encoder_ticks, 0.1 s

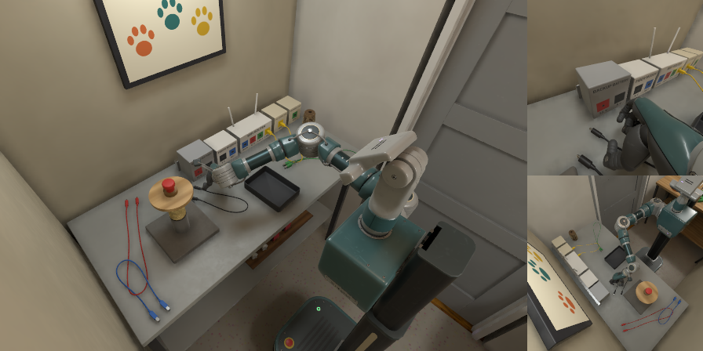R joints 94 8 -108 77 -130 74 -36, 694 74 60, 40 34 -85, 62 -78 -2, 20, tips 16 24 106, 17 73 108, 6 44 74, -10 40 66, -22 39 60. Torso joints 612. Base. Camera -37 488 961, 48 -49 -73, -70 -71 2
3117,2139,816,2920,567,2887,1637,20,16,24,106,17,73,108,6,44,74,-10,40,66,-22,39,60,612,0,0,2048

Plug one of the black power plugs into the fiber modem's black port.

3081,2101,802,2856,532,2869,1670,13,17,29,106,18,68,108,6,44,74,-10,40,65,-21,39,59,612,0,0,2048
